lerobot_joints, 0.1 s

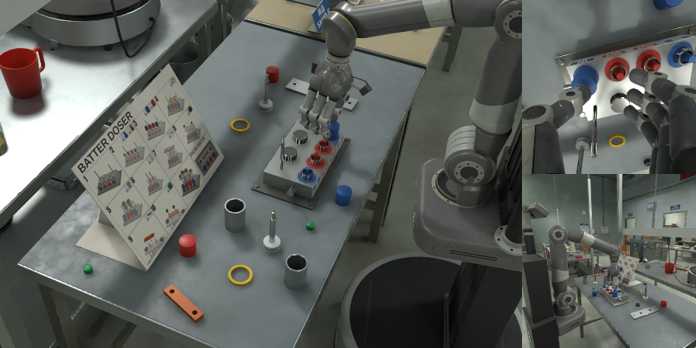R joints 6 -7 -9 122 -16 75 -100, 427 -73 942, 5 8 -100, 46 88 9, 50, tips 0 -37 176, 30 35 178, 0 36 178, -30 35 178. Torso joints 574. Base. Camera 352 1274 2017, 13 -71 -69, -98 -20 3
{"j1.pos": 5.7, "j2.pos": -6.9, "j3.pos": -8.8, "j4.pos": 122.1, "j5.pos": -16.2, "j6.pos": 74.6, "j7.pos": -99.8, "grip.pos": 33, "thumb_x.pos": 0.0, "thumb_y.pos": -37.4, "thumb_z.pos": 175.9, "index_x.pos": 30.3, "index_y.pos": 35.1, "index_z.pos": 177.6, "middle_x.pos": 0.0, "middle_y.pos": 36.0, "middle_z.pos": 178.0, "ring_x.pos": -30.3, "ring_y.pos": 34.7, "ring_z.pos": 177.6, "t1.pos": 574.5, "forward.pos": 0.0, "left.pos": 0.0, "turn_left.pos": 0.0}

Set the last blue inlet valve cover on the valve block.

{"j1.pos": 3.4, "j2.pos": -8.1, "j3.pos": -10.1, "j4.pos": 121.7, "j5.pos": -17.3, "j6.pos": 76.4, "j7.pos": -99.3, "grip.pos": 35, "thumb_x.pos": 0.0, "thumb_y.pos": -39.4, "thumb_z.pos": 175.9, "index_x.pos": 30.3, "index_y.pos": 36.3, "index_z.pos": 177.7, "middle_x.pos": 0.0, "middle_y.pos": 38.0, "middle_z.pos": 178.0, "ring_x.pos": -30.3, "ring_y.pos": 37.6, "ring_z.pos": 177.6, "t1.pos": 574.1, "forward.pos": 0.0, "left.pos": 0.0, "turn_left.pos": 0.0}
